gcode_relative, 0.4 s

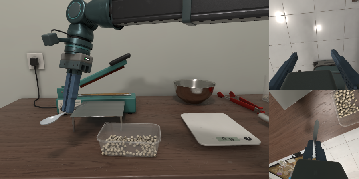R 697 -424 123, 18 25 -95, -81 59 0, 6. L 794 170 112, 0 0 -100, 0 -100 0, 80. Camera 528 12 277, 0 -97 -24, -100 1 -2

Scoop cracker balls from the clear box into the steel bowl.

T1 G91 G1 X17.2 Y1.7 Z3.2 A1.7 B-1.5 C-15.8 S0.0
